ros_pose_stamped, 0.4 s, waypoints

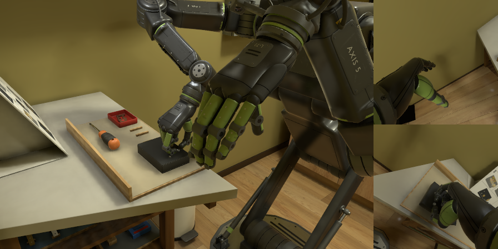R 415 -101 31, 0 0 -100, 100 7 0, 4, tips 17 33 106, 22 60 108, 6 44 66, -10 41 59, -22 41 53. L 558 225 265, 0 0 -100, -100 0 0, 96, tips 15 12 123, 21 -106 124, 4 -106 125, -13 -107 122, -28 -104 102. Base. Camera 833 482 470, -55 -71 -44, -80 60 2
right_pose: {position: {x: 0.4153, y: -0.1009, z: 0.0310}, orientation: {x: -0.683, y: -0.730, z: 0.002, w: 0.001}}
right_gripper: {position: 0.0036}
right_thumb: {thumb_x: 0.0172, thumb_y: 0.0333, thumb_z: 0.1059}
right_index: {index_x: 0.0223, index_y: 0.0601, index_z: 0.1075}
right_middle: {middle_x: 0.0061, middle_y: 0.0436, middle_z: 0.0664}
right_ring: {ring_x: -0.0099, ring_y: 0.0412, ring_z: 0.0589}
right_little: {little_x: -0.0218, little_y: 0.0407, little_z: 0.0535}
left_pose: {position: {x: 0.5577, y: 0.2253, z: 0.2650}, orientation: {x: 0.707, y: -0.707, z: -0.001, w: 0.001}}
left_gripper: {position: 0.0960}
left_thumb: {thumb_x: 0.0150, thumb_y: 0.0120, thumb_z: 0.1231}
left_index: {index_x: 0.0211, index_y: -0.1056, index_z: 0.1242}
left_middle: {middle_x: 0.0040, middle_y: -0.1062, middle_z: 0.1253}
left_ring: {ring_x: -0.0125, ring_y: -0.1069, ring_z: 0.1215}
left_little: {little_x: -0.0281, little_y: -0.1044, little_z: 0.1022}
base: {forward: 0.0000, left: 0.0000, turn_left: 0.000}

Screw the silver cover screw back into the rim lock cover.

right_pose: {position: {x: 0.4180, y: -0.0993, z: 0.0312}, orientation: {x: -0.366, y: -0.931, z: -0.001, w: 0.000}}
right_gripper: {position: 0.0042}
right_thumb: {thumb_x: 0.0167, thumb_y: 0.0323, thumb_z: 0.1061}
right_index: {index_x: 0.0206, index_y: 0.0613, index_z: 0.1076}
right_middle: {middle_x: 0.0061, middle_y: 0.0436, middle_z: 0.0679}
right_ring: {ring_x: -0.0099, ring_y: 0.0410, ring_z: 0.0612}
right_little: {little_x: -0.0217, little_y: 0.0406, little_z: 0.0557}
left_pose: {position: {x: 0.5579, y: 0.2246, z: 0.2649}, orientation: {x: 0.707, y: -0.707, z: -0.001, w: 0.000}}
base: {forward: 0.0000, left: 0.0001, turn_left: 0.000}
